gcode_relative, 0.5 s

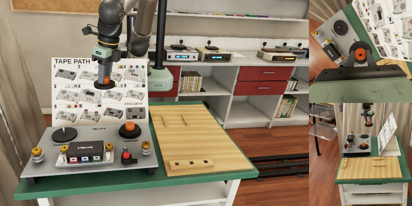R 531 -165 252, -8 -16 -98, -89 45 0, 33. Base. Camera 1234 -108 509, -88 17 -45, 16 99 5

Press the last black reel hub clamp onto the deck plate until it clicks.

G91 G1 X53.7 Y-102.8 Z-14.1 A0.3 B0.1 C1.8 S21.9
